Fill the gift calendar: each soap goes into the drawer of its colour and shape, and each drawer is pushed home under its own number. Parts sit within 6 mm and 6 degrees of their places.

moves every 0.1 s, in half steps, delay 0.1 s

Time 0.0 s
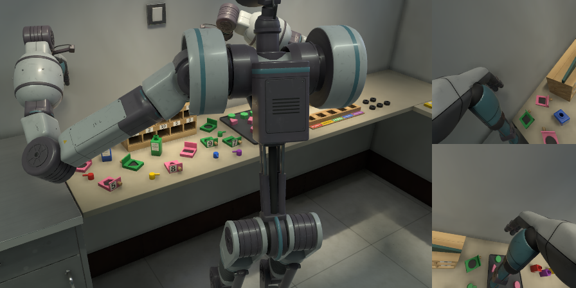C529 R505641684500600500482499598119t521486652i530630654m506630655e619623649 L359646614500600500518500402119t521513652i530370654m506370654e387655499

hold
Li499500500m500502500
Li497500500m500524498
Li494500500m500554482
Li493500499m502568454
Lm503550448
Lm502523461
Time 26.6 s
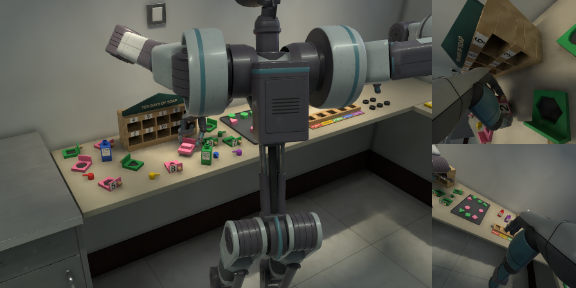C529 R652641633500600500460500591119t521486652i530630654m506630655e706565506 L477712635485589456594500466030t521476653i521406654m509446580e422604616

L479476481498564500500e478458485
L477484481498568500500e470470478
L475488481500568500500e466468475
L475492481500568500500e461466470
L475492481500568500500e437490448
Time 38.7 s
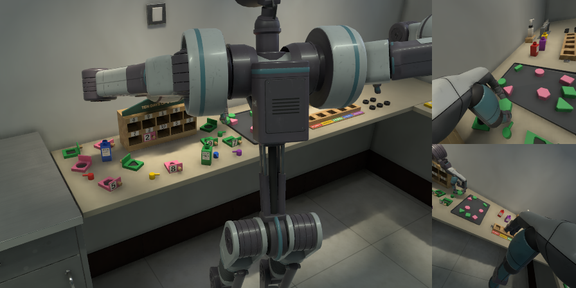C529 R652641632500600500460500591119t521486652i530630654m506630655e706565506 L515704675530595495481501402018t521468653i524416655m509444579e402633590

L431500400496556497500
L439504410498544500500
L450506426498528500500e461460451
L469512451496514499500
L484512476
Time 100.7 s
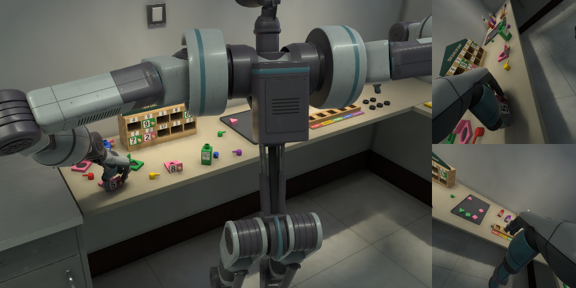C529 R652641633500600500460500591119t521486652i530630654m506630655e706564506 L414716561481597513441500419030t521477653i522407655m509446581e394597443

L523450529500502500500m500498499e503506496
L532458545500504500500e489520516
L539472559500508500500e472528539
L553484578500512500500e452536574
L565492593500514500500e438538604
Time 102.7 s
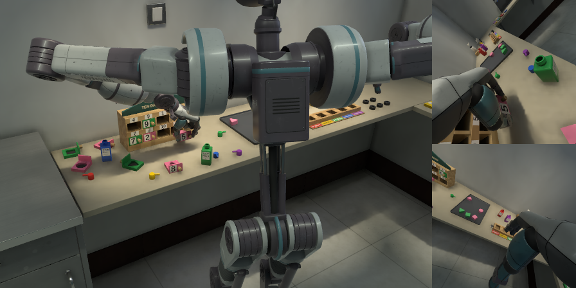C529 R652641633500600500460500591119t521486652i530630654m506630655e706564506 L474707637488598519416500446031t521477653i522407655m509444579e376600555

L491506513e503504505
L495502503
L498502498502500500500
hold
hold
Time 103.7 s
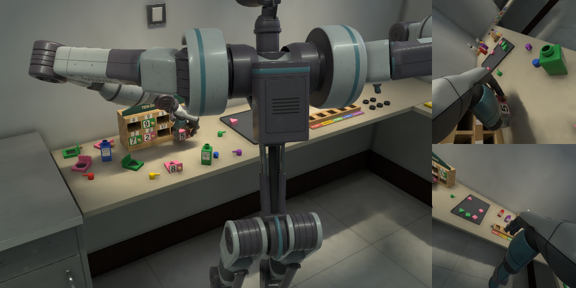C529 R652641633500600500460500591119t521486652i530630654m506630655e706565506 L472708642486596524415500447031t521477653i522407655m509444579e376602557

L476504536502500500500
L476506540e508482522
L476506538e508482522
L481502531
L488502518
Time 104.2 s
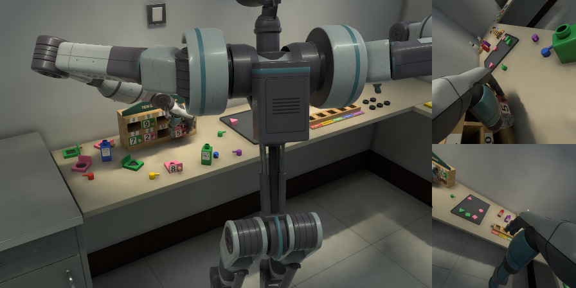C529 R652641632500600500460500591119t521486652i530630654m506630655e706564506 L467709650486596525415501448031t523477653i522407655m509444579e378599560

hold
hold
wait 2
L498502502t500485498i502515498
L497502504t499500500i500501500
Lt500501500i500499500
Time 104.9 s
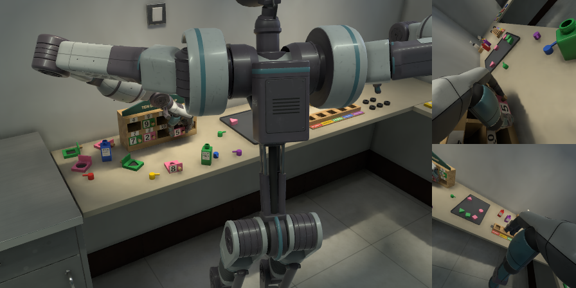C529 R652641632500600500460500591119t521486652i530630654m506630655e706564506 L466710652485596525415501448032t523477653i522407655m509444579e378599561

L499502504
L502502500t500500499i500499500
L505502495
L509500484504502503500t500504500i500495500m500500501
L513500474509504506500t500506501i500494500m500501506
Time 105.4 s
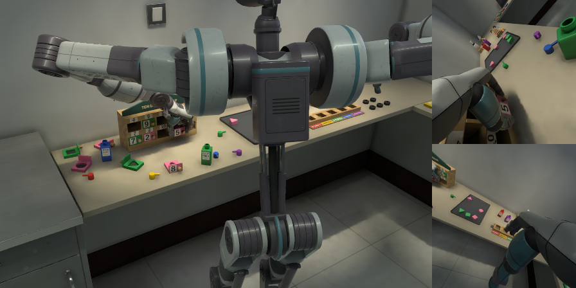C529 R652641633500600500460500591119t521486652i530630654m506630655e706564506 L466710652485596525415501448035t522480653i521405655m509444579e378599562

L519500475511506506500t499505501i500496500m500502509
L523502486511506506500t499497500i500503500m499501512
L528502502511506506500t499493500i500505500
L530502512513506507500i500505500
L522500515513508505500t500495500i500505500m500500502
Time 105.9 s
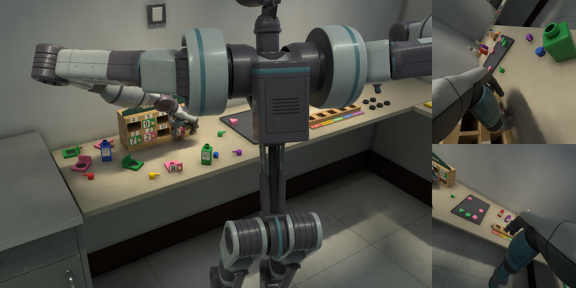C529 R652641632500600500460500591119t521486652i530630654m506630655e706564506 L471710648481592534412500452037t521482653i521403655m508446591e377606559

L509502516511506504500t500496500i500505500
L494500519507504504500t500496500
L486500520i501504499
L481498521t499489498i502512498m500500497
L481502521t499482496i503519496m500501496
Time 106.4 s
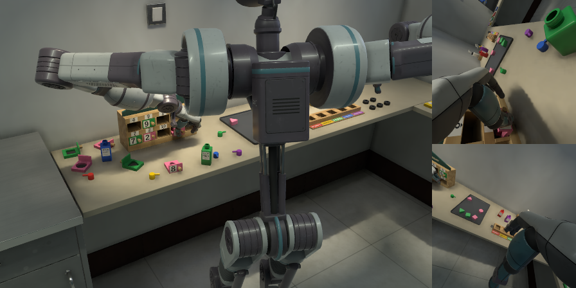C529 R652641632500600500460500591119t521486652i530630654m506630655e706564506 L473710653480589542411500455027t524475654i522409655m508446593e378608560

L486502518t499485496i502515497
L491500514t495508501i498491502m500499503
Lt494514502m500500503
Lt493516503
Lt493512501m500500501
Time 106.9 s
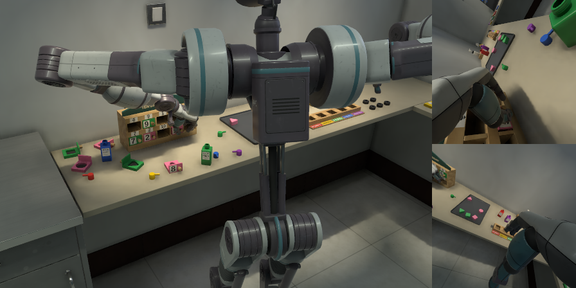C529 R652641632500600500460500591119t521486652i530630654m506630655e706564506 L470710656480589542411501455022t524471653i522412655m508446592e379607561

hold
Lt494506500
Lt495504500
Lt495502500
Lt495500500
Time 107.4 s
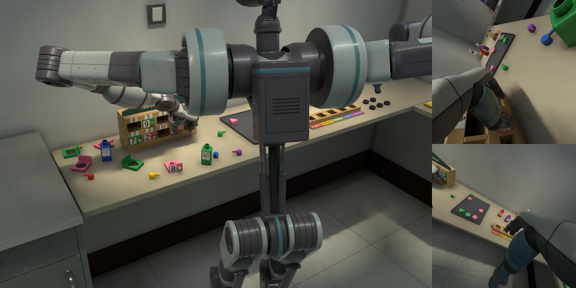C529 R652641632500600500460500591119t521486652i530630654m506630655e706564506 L470710656480589542411501455031t521479654i522410655m508446593e379607561

L503498495t496499500
L510492482t496499500
L521486478500500500500t498498500e500496500
L532482482498498500500t503497500i500501500
L551484500495490497500t504496500
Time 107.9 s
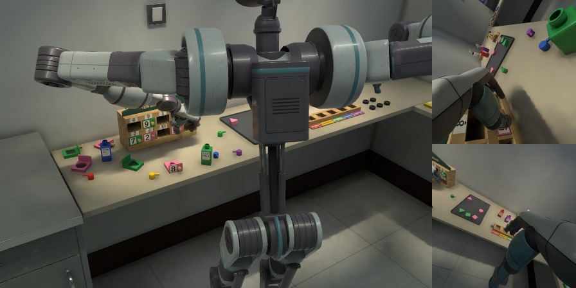C529 R652641633500600500460500591119t521486652i530630654m506630655e706565506 L473708653480589542411501455029t517477654i522410655m508446593e378607560

L568488518489482494500
L581496535485474493500t502497500
L587498542484468491500e554530593
L590500547484464487500e563532592
L587496555485462485500
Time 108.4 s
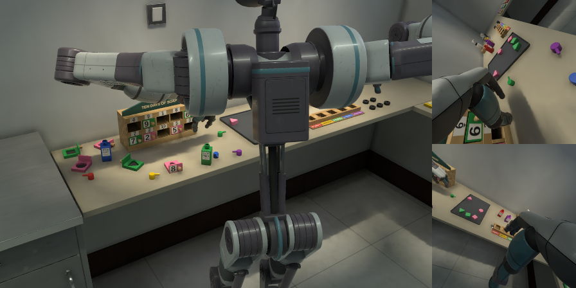C529 R652641633500600500460500591119t521486652i530630654m506630655e706565506 L492706659479594526422500437025t521473654i522410655m508446593e387612577

L581496564485462485500
L573500572485462483500
L567500583488460481500e568530567
L565500593488458479500e571528563
L562498594490460480500e572530558
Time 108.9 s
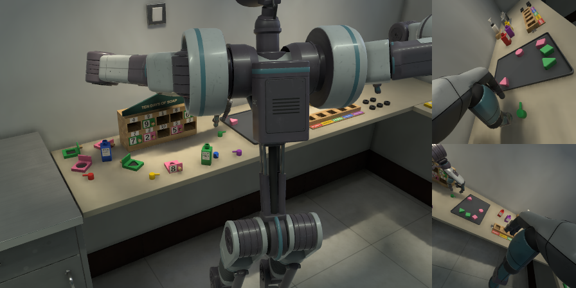C529 R652641633500600500460500591119t521486652i530630654m506630655e706564506 L512706677488599506450499414025t521473654i522410655m508446593e405621597

L557500591494464480500e568530549
L544500574498476487500
L530500551501488494500
L515500528
L504500509502500498500
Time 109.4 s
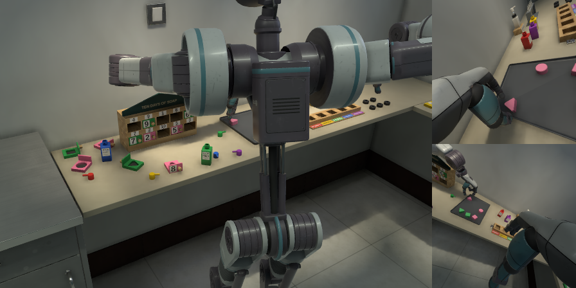C529 R652641633500600500460500591119t521486652i530630654m506630655e706564506 L525706696500600499470499404025t521473654i522410655m508446593e421626610

hold
L498500500
hold
hold
L506518499
L512536500500502500500t500497500i500503500
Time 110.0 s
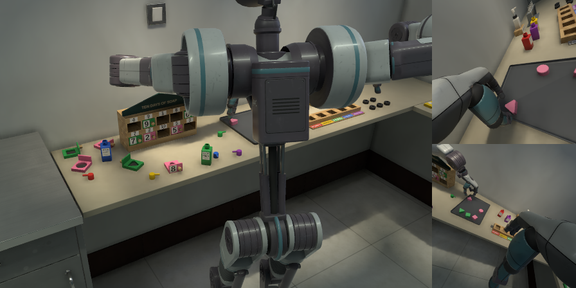C529 R652641633500600500460500591119t521486652i530630654m506630655e706565506 L525706696500600500470500405025t521473654i522410655m508446593e421627610

L510546500t500494500i501506500
L504538503i501506500e510514502
L500524500t500494500i501506500e504506501
L500506500t500499499i500502499e502502500
Lt501493498i501508498m500500499
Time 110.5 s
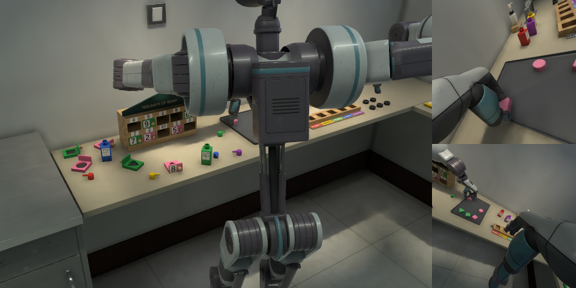C529 R652641633500600500460500591119t521486652i530630654m506630655e706565506 L527714696500600500469500405017t521469654i523415655m508446593e424631611

Lt501486496i502514496m500500496
Lt502482495i503518495
Li502517496m500500496
Lt502483496m500500496
Lm500500496
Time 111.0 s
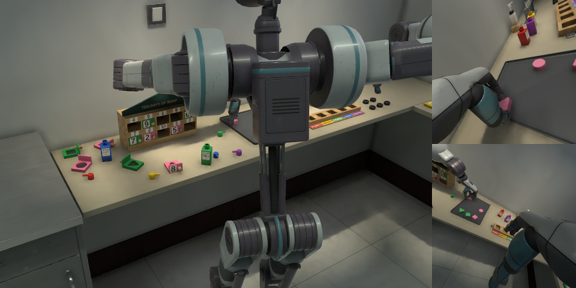C529 R652641632500600500460500591119t521486652i530630654m506630655e706565506 L527715696500600500469500405015t521467653i523417654m509446589e424631611

L500498500m500500496
L500486500
L496470497m500500496
L489456485
L478454467500502500500m500500496
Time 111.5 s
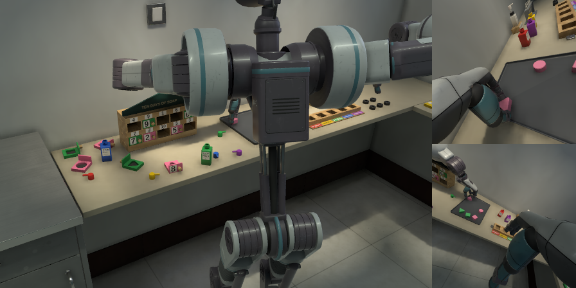C529 R652641633500600500460500591119t521486652i530630654m506630655e706565506 L527711696500600500469500405015t521467653i523417655m509446583e422629610

L463464443500504500500e445474468
L450478424500506500500m500499498e432478453
L439492408498508500500e423484437
L435496401498510500500e420486424
L431498396498510500500e419486416
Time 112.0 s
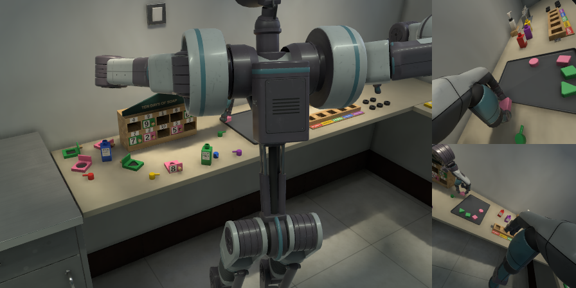C529 R652641633500600500460500591119t521486652i530630654m506630655e706565506 L517704680500600501465501406015t521467653i523417655m509445579e408625600

L432502392498512500500e422484411
L430504392498512502500e425482407
L432500394498512500500e430478402
L432502394498510500500e433478397
L430502394498510500500e439474391
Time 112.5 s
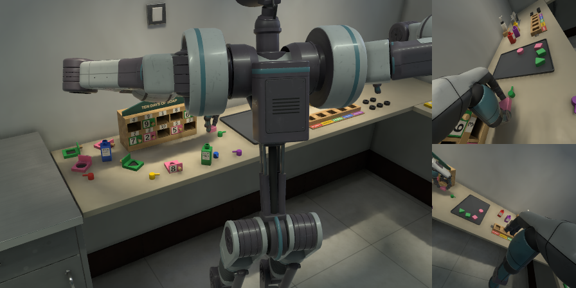C529 R652641633500600500460500591119t521486652i530630654m506630655e706565506 L497704650500600501455501411016t521467653i523417655m509445579e385619571

L430502394496512499500
L432502394498512500500
L432502394498512500500
L432502392498510500500
L432500394498510500500
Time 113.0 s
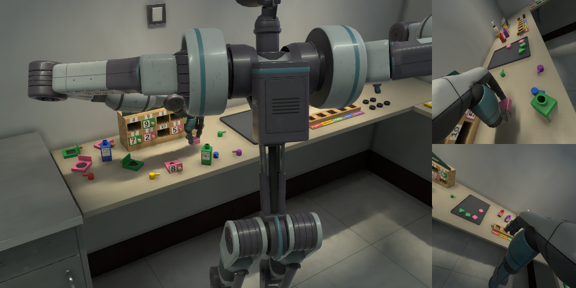C529 R652641633500600500460500591119t521486652i530630654m506630655e706565506 L481704625500600501448501415016t521467653i523417655m509445579e374614545

L433502397498510502500
L439506408498508502500
L448508424498504500500
L465512450
L483514474
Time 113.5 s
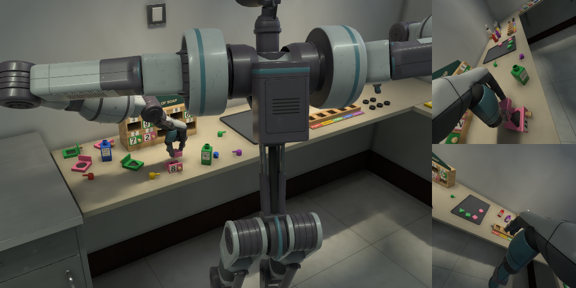C529 R652641632500600500460500591119t521486652i530630654m506630655e706565506 L464705599500600501442501419016t521467653i523417655m509445579e370603509

L495510493
hold
hold
hold
hold
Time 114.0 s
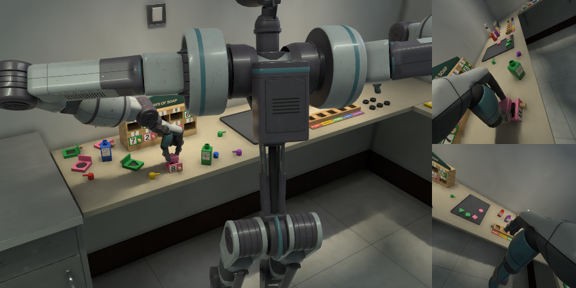C529 R652641633500600500460500591119t521486652i530630654m506630655e706565506 L463707597500600500442500419016t521467653i523417655m509445579e370603508

L498512500
L498524502500498502500
L498532502
L498530500t502487497i502512497
L498524498t501496499i501504499
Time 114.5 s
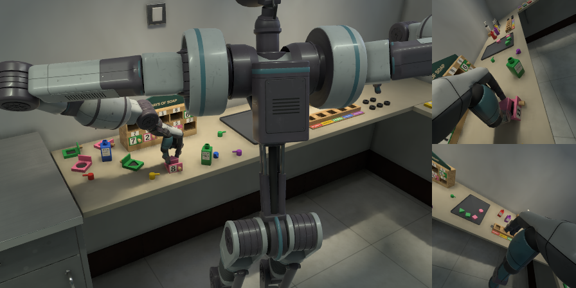C529 R652641633500600500460500591119t521486652i530630654m506630655e706565506 L463711597499600500442499418016t521467653i523417655m509445579e370604510

L500516498t500501500i500499500
hold
L500502500t500501500
Lt500501500i500499500
Lt500503500i499497500
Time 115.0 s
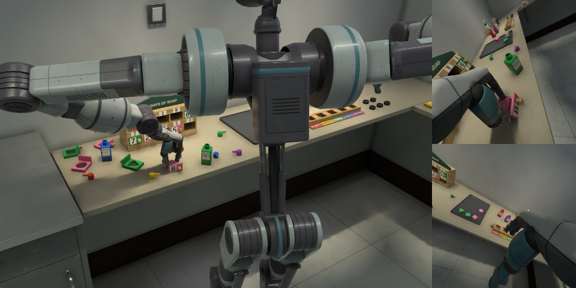C529 R652641632500600500460500591119t521486652i530630654m506630655e706565506 L463714597499600500442500418019t521469653i523415655m509445579e370606512

Lt500506500i499494500m500501504
Lt500504500i499495500m500500507
Li500497500m500500507
Lm500500508
L502488500m500500507
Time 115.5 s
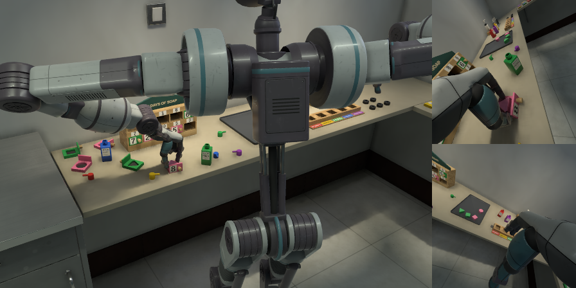C529 R652641633500600500460500591119t521486652i530630654m506630655e706565506 L463714597499600500442500418026t521474653i522410655m509445586e370606512

L502474498
L508468491505514505500t500504500i499497500
L512474482510536510500t500507500i499493500m500500501
L515484475516554513500t500510500i499490500m500500501
L516492473519564516500t501509500i500491500
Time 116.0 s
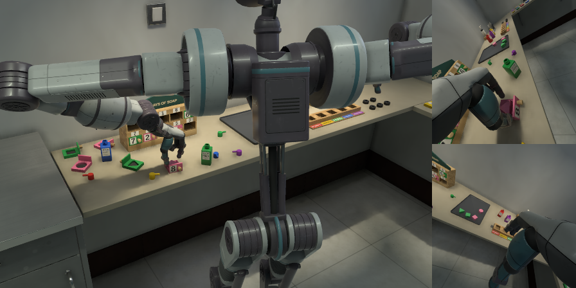C529 R652641632500600500460500591119t521486652i530630654m506630655e706565506 L464709595496600504433500426030t521477653i522407655m509446592e370604509

L515496475518556514500
L513498478515542507500
L507500487507524504500
Lt500501500
L500500500
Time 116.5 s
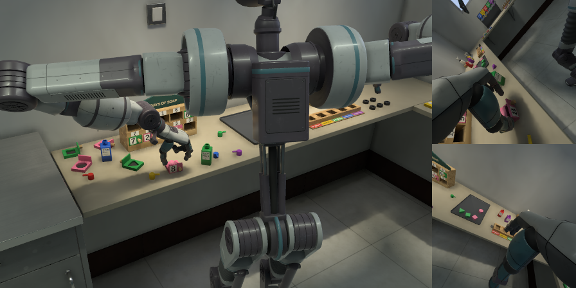C529 R652641633500600500460500591119t521486652i530630654m506630655e706565506 L467708590491597521408500460043t522485653i522398655m509446593e370602506

hold
hold
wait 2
L500512500
L498526500502500500500
L498540500
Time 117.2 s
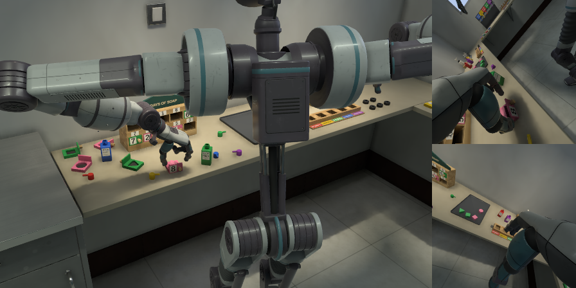C529 R652641632500600500460500591119t521486652i530630654m506630655e706565506 L467709590491597521408500460044t522486653i522398655m509446593e370603507

L498544498t500498500i500501500e500510529
L500536498t500494500i500504500e501510525
L500524500t500491500i500508500e499506514
L500514498t499489500i500510500
L500504500t499495500i500507500
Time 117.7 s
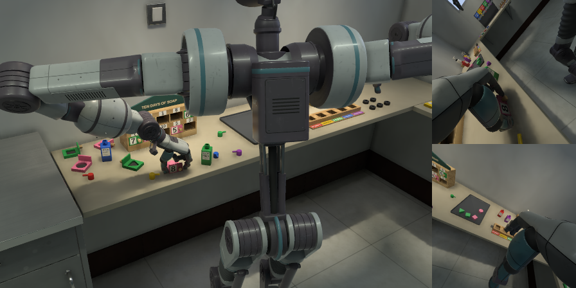C529 R652641633500600500460500591119t521486652i530630654m506630655e706564506 L467718590491597521408500460035t522480653i522403655m509446593e370605511

Lt500494499i501507499m500500499
Lt502484497i503518496m500500496
Lt503473494i504527493
Li504526494m500500496
Lt502471494i503527494m500500496
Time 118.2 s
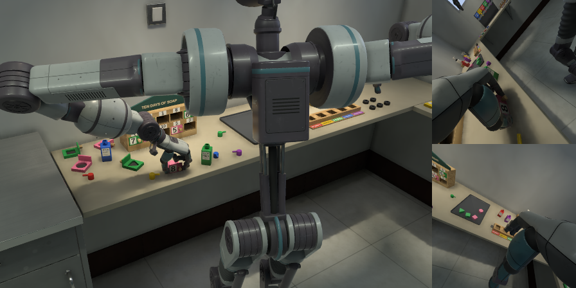C529 R652641633500600500460500591119t521486652i530630654m506630655e706564506 L467718590491597521408500460031t522477653i522407654m509446589e370605512

Li504527494m500500496
Lm500500496
hold
L500498500m500500496
L500486500
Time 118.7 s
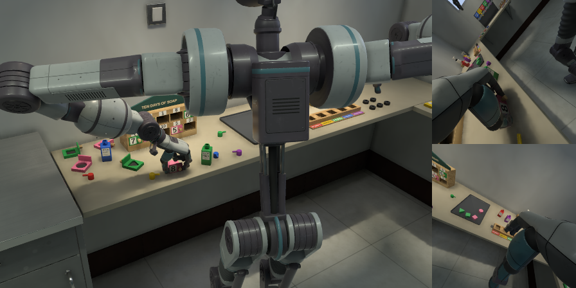C529 R652641633500600500460500591119t521486652i530630654m506630655e706564506 L467718590491597521408500460030t521477653i522407654m509445584e370605512

L501470506m500500496
L500450529500498500500
L501438555500496500500t503472494m500499498
L505434587500494500500
L509438606500492500500
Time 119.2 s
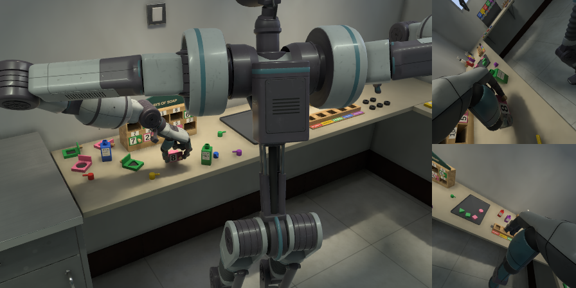C529 R652641632500600500460500591119t521486652i530630654m506630655e706564506 L467707598490597521409500458031t521477653i522407654m509445579e370603511

L521442608500490500500e502502588
L530448602500488500500e507500597
L532456601500488500500
L529462598500488500500
L517476587500490500500
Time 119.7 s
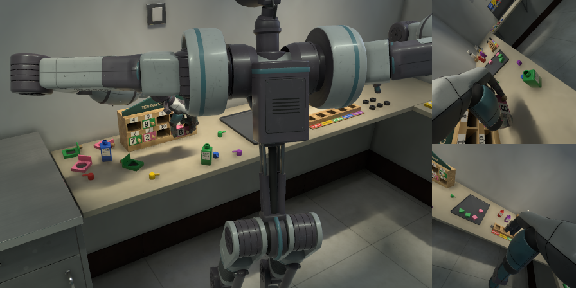C529 R652641633500600500460500591119t521486652i530630654m506630655e706565506 L473693625489598519414500450031t522477653i522407654m509444579e371604534

L507486575
L495502552502498500500
L492510531
L493508513
L497502505
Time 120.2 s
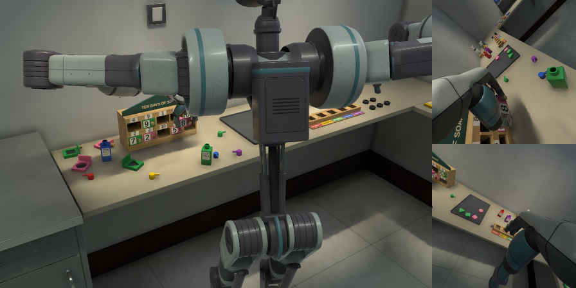C529 R652641633500600500460500591119t521486652i530630654m506630655e706565506 L473692640488598519415500447031t522477653i522407654m509444579e374605548

hold
hold
hold
L495502503505500503500
L490502510511500504500
L486502520509502504500e500496500
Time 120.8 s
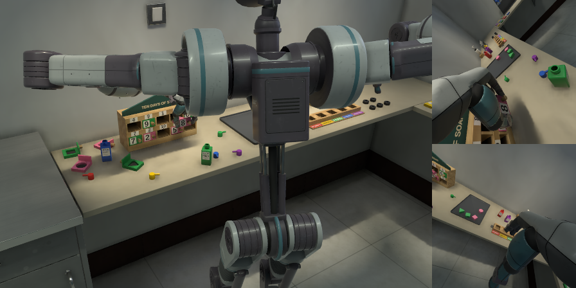C529 R652641633500600500460500591119t521486652i530630654m506630655e706565506 L473692641487597520415500447031t522477653i522407654m509444579e374606548

L482502527t504471493i503527494e502492509
L478504536e502490513
L474508539
L476506538
L480504529
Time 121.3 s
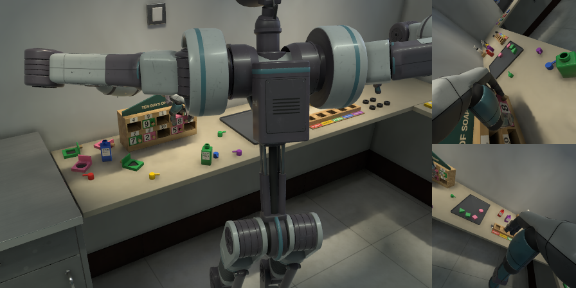C529 R652641632500600500460500591119t521486652i530630654m506630655e706565506 L468693648486596524415501448030t524476653i522407654m509444579e374604549

L487502516t501472494
L494500507
hold
L498500502500498500500
hold
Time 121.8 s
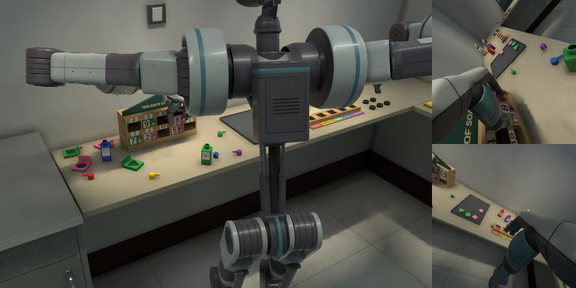C529 R652641632500600500460500591119t521486652i530630654m506630655e706565506 L466694651486596524415501448030t524476653i522407654m509444579e375604551

Lt500472494i504528494
hold
hold
L498502502t500486498i502514498
L497502504t501500500i500501500
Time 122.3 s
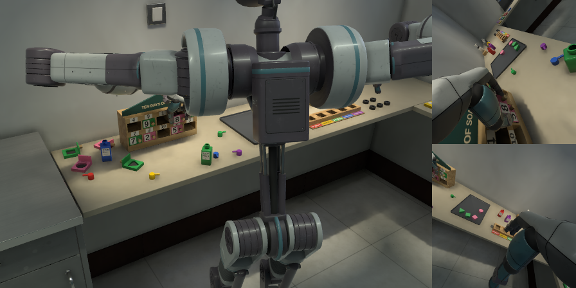C529 R652641632500600500460500591119t521486652i530630654m506630655e706565506 L466694651486596524415501447031t523477653i522406654m509444579e374604551

L497502504t501500500i500499500
L499502504t501500500
L502502500t500500499i500499500
L505502497t500501500
L509502484505502503500t500504500i500495500m500500501
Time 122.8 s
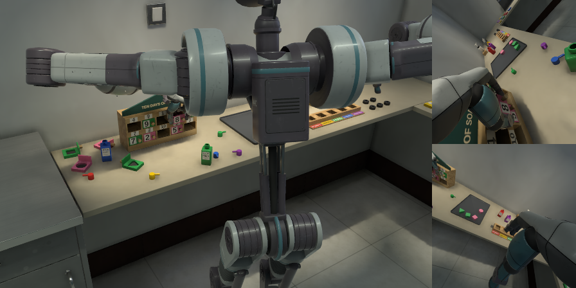C529 R652641633500600500460500591119t521486652i530630654m506630655e706565506 L466694652486596524415501447034t524479653i522404655m509444579e375604551

L513500474509506506500t499506500i500495500m500501506
L519500475511508506500t498505500m500500507
L525502487511506506500t498497500i500503500m500501513
L529504500513506507500t499494500i500505500
L529502510513506507500t499494500
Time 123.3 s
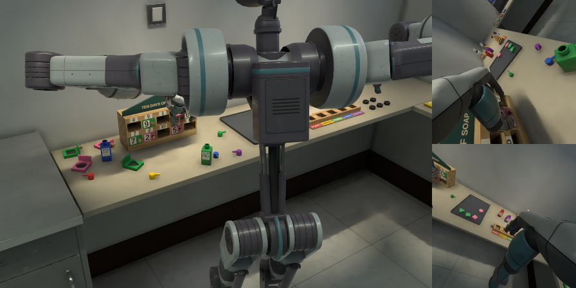C529 R652641632500600500460500591119t521486652i530630654m506630655e706565506 L470694648482593533413501451039t522483653i522401655m509446589e374607549

L522500515511506506500t500495500i500505500
L511500517511506506500i500505500
L494502517t500497500i500505500
L484502519
L481500523t499489498i502511498m500500497
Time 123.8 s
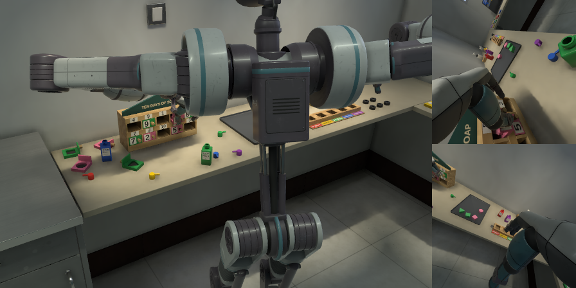C529 R652641632500600500460500591119t521486652i530630654m506630655e706565506 L473694652479589541411500455028t524476653i522409655m509446593e376610553

L483500521t499481496i503519496m500501496
L486500518t499480496i503519496e501488506
L489500514t495508502i498492502m500500502
Lt493515502
Lt492518503
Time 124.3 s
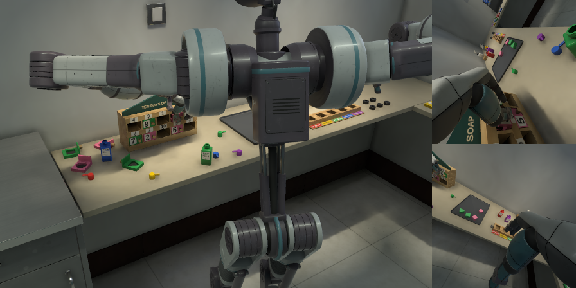C529 R652641632500600500460500591119t521486652i530630654m506630655e706565506 L470694656480589541411500455011t525465652i523420653m509447591e376608553

Lt493513501
Lt494509500
Li500499500
Lt496503500
L500500500t496501500
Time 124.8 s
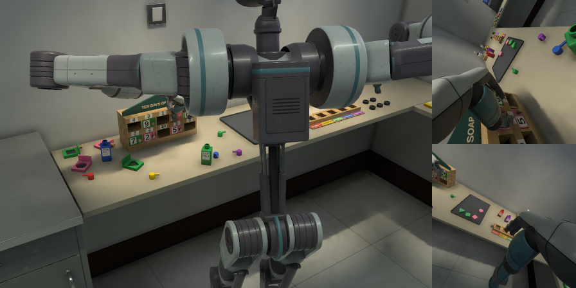C529 R652641632500600500460500591119t521486652i530630654m506630655e706565506 L470694656480589541411500455031t521480654i522410655m509446593e376608554

L507498493t496500500
L518494483t497499499
L540492482500504500500t500497500
L564494489498508500500t503497500i500502500
L593496503492520498500t503494500
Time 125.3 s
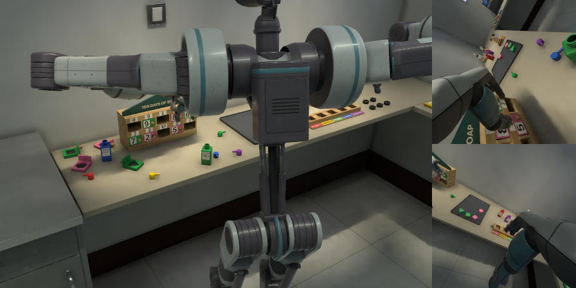C529 R652641632500600500460500591119t521486652i530630654m506630655e706565506 L478693653481589542410500457029t519477654i522410655m509446593e377609557

L611500515487532495500t503494499i501507499e542482605
L618500522483540494500t501498500i500501500e555462621
L613502525480544496500t501498500
L615502528480548498500e578484620
L621504529478550498500e589514616
